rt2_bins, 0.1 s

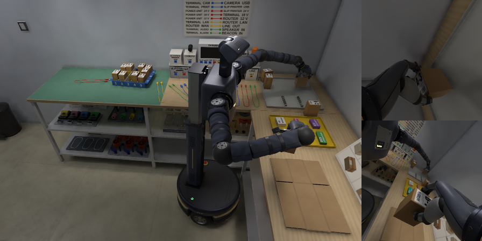R 429 -271 317, 0 34 -94, 0 94 34, 51, tips 15 13 124, 24 79 125, 7 79 125, -10 43 56, -22 41 51. L 573 764 122, -8 49 -87, -99 -17 0, 73, tips 15 -2 125, 24 -90 126, 7 -90 125, -10 -40 59, -21 -40 54. Base. Camera 243 -1225 1091, -28 73 -62, 94 34 -3

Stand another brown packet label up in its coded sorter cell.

0 128 128 128 128 128 128 160 128 128 128 128 128 128 128 128 128 128 128 128 128 128 128 124 115 138 128 128 128 100 128 128 128 128 128 128 128 128 128 128 128 128 128 128 128 128 128 128
